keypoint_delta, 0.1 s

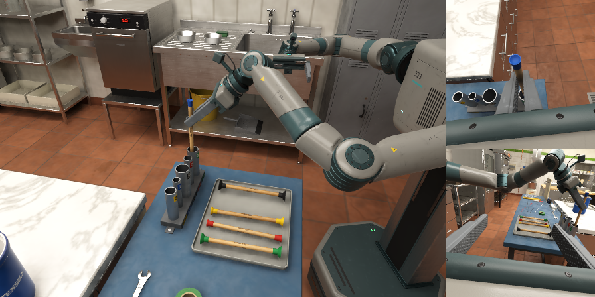R 251 422 1067, -14 10 -99, -99 3 14, 128. L -96 449 787, -72 68 9, 13 0 99, 10. Camera 1534, 0 57 82, 100 0 0

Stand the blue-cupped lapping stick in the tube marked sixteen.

R500500500500500500500500500 L498447491499500490501500510
